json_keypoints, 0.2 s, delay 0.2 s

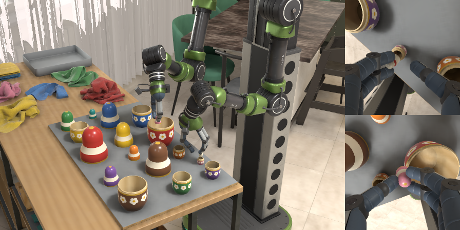R 486 33 163, 0 0 -100, -36 -93 0, 9, tips 0 -13 145, 12 13 146, -12 13 146. L 413 193 75, -13 19 -97, 56 -79 -23, 21, tips 0 19 146, 12 -18 147, -12 -19 147. Base. Camera 1256 1343 977, -48 -74 -47, -84 54 0
{"right": {"points": [485.6, 33.1, 283.2, 491.2, 46.6, 163.2, 480.7, 19.9, 163.2], "thumb": [0.0, -12.7, 144.9], "index": [11.5, 13.2, 146.3], "middle": [-11.5, 13.0, 146.3]}, "left": {"points": [428.7, 170.3, 191.6, 424.4, 176.6, 70.1, 401.5, 208.7, 79.4], "thumb": [0.0, 19.0, 145.6], "index": [11.5, -18.4, 146.6], "middle": [-11.5, -18.8, 146.7]}, "base": [0.0, 0.0, 0.000]}

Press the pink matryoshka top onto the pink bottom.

{"right": {"points": [485.4, 33.9, 282.6, 489.4, 43.3, 162.6, 482.1, 24.7, 162.5], "thumb": [0.0, -4.6, 141.5], "index": [11.5, 7.5, 144.1], "middle": [-11.5, 6.0, 144.1]}, "left": {"points": [428.8, 170.3, 191.6, 424.2, 176.8, 70.2, 401.8, 208.4, 79.3], "thumb": [0.0, 19.1, 145.9], "index": [11.5, -17.4, 146.6], "middle": [-11.5, -16.8, 145.7]}, "base": [0.0, 0.1, 0.000]}
